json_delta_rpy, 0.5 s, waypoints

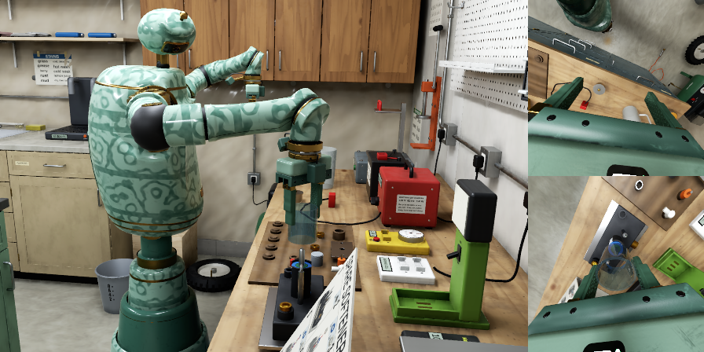R 397 -541 223, 0 0 -100, 80 60 0, 59. L 309 341 310, 0 0 -100, 0 100 0, 110. Base. Camera 276 -1489 542, 4 97 -24, 100 -4 1

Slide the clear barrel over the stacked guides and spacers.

{"right": {"position": {"x": 0.4, "y": -1.6, "z": -64.4}, "rotation": {"roll": -0.1, "pitch": 0.1, "yaw": 0.0}, "grip": 0.44}, "left": {"position": {"x": 0.0, "y": 0.4, "z": -0.1}}, "base": {"forward": 0.0, "left": -0.2, "turn_left": 0.0}}
